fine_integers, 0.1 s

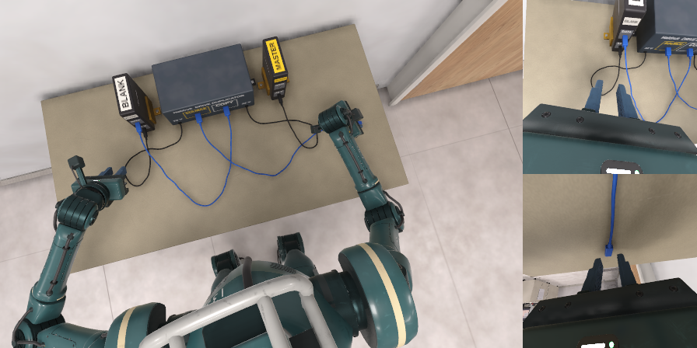R 460 -417 40, 9 -57 -82, 99 17 -1, 27. L 461 290 187, 54 -12 -83, -22 -98 0, 26. Base. Camera 216 -47 1054, 16 -4 -99, -26 -97 -1
46001,-41743,4040,16881,20084,-5470,2726,46073,29011,18716,29311,-3184,8845,2571,0,0,0

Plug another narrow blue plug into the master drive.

46076,-41822,4013,17005,19998,-5511,2726,46082,29015,18711,29310,-3183,8845,2571,0,0,0
